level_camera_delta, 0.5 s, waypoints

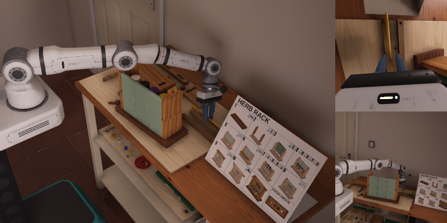R 177 1247 1440, -3 93 -38, -77 -26 -58, 26. Base. Camera 1310, 0 65 76, 100 0 0

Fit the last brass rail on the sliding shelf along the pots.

R500504500500500500474 B500500500
